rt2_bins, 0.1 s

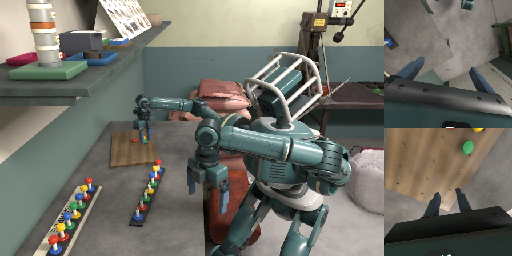R 212 -652 89, -1 0 -100, -99 -14 1, 37. L 492 43 232, 0 0 -100, 0 100 0, 110. Base. Camera 1004 509 752, -64 -66 -40, -72 70 0

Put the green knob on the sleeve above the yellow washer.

0 119 113 126 128 128 128 168 128 128 128 128 128 128 0 128 128 128
